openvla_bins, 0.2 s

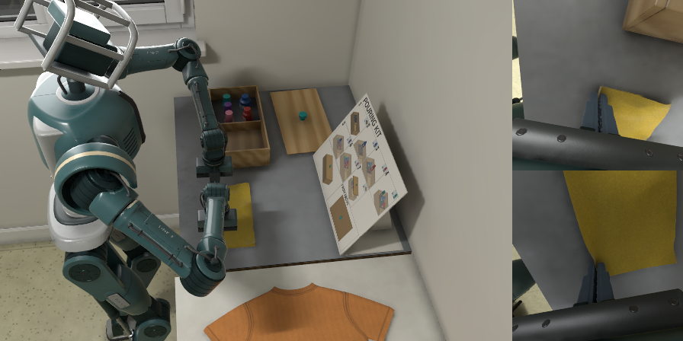R -113 208 1747, -3 69 72, 100 -4 8, 2. L -131 55 1892, -2 70 72, 100 -5 8, 2. Base. Camera 1421, 1 -69 -72

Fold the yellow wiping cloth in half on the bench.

125 129 128 128 128 128 0 126 129 129 128 128 128 0 128 128 128
